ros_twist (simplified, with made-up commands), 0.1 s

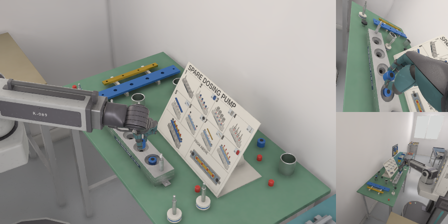R 492 -200 107, -1 0 -100, 61 79 0, 22, tips 15 27 122, 24 65 123, 5 64 123, -8 29 64, -17 31 57. Base. Camera -15 -1318 1220, 38 68 -63, 87 -49 -1

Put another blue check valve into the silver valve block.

twist: {linear: {x: 0.034, y: 0.087, z: -0.072}, angular: {x: 0.01, y: 0.02, z: 0.42}}
gripper: {position: 0.007}
thumb: {thumb_x: 0.000, thumb_y: 0.000, thumb_z: 0.000}
index: {index_x: 0.000, index_y: 0.000, index_z: 0.000}
middle: {middle_x: 0.000, middle_y: 0.000, middle_z: 0.000}
ring: {ring_x: 0.000, ring_y: 0.000, ring_z: 0.000}
little: {little_x: 0.000, little_y: 0.000, little_z: 0.000}
cmd_vel: {linear: {x: 0.000, y: 0.000}, angular: {z: 0.00}}
